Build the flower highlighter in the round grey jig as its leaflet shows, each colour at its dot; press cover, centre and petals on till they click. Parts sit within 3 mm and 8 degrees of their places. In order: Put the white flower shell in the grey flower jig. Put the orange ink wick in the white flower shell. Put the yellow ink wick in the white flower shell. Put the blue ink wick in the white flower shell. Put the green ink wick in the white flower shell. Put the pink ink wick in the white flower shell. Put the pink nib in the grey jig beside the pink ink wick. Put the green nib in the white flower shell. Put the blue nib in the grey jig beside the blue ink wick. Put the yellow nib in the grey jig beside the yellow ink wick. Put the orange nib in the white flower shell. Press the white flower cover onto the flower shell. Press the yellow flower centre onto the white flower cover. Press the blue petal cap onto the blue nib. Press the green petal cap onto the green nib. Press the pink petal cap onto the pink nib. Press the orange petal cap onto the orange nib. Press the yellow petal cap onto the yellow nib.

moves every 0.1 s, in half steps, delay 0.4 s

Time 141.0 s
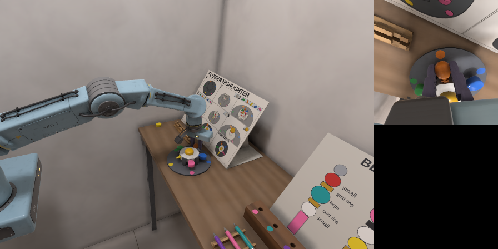C531 R513644442506599511588500452023e443570397

hold
hold
hold
R500502496
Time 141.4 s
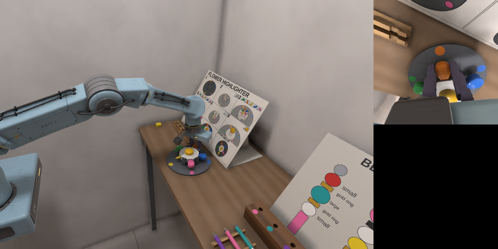C531 R512644441506599511588500452023e443567395

R500502498500502500510
R500500500500502500508
hold
hold
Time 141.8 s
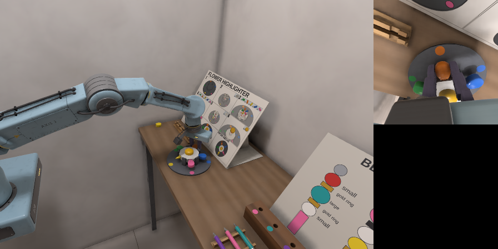C531 R512644441507599511588499453023e443567395

hold
R498498500
R496496502
R496490502
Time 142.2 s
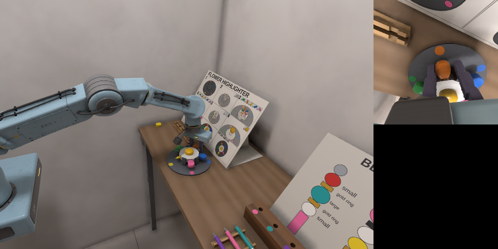C531 R512644441507599511588499452031e443567395

R498482502
R493468511500502500500
R482462525502506502500
R463470549506514502500e483468511
R449482568508520501500
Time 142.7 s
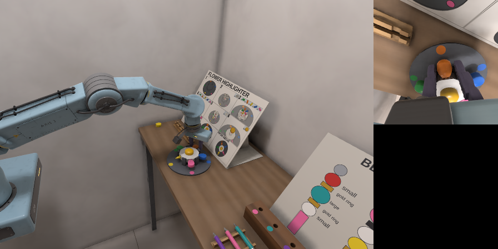C531 R512643441507599511588499452031e442566396

R439494579510524501500
R436498585510524501500
R436500585510524503500
R438500585512524503500
